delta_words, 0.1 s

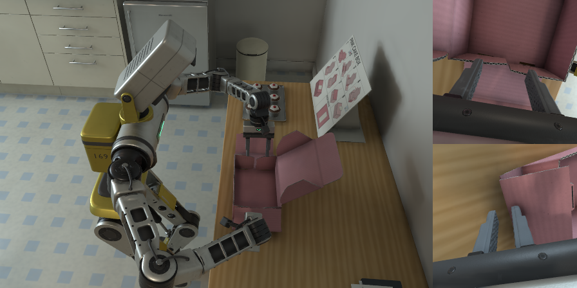R 90 1081 748, -6 83 56, 10 -55 83, 20. L 145 1055 1083, 0 96 -27, -100 1 6, 61. Base. Camera 1140, -1 68 73, 100 1 0

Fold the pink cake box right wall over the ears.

R up 15 away 13 tipnear 1 tipleft 5 open 26 L left 1 down 12 away 1 tipaway 1 tipleft 1 open 2 B500500500
